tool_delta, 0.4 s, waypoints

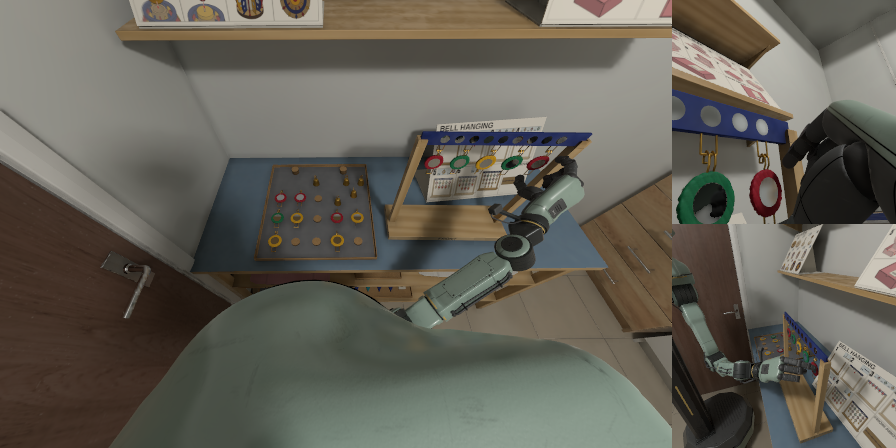R 555 434 451, 27 23 93, 66 -75 -1, 45, tips 19 12 149, 20 100 150, 8 52 89, -14 48 80. Base. Camera 1550, 0 84 54, 100 0 0

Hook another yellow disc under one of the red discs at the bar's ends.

R561374426538511479501t500500500i500500500m501500500r500500500 B500500500
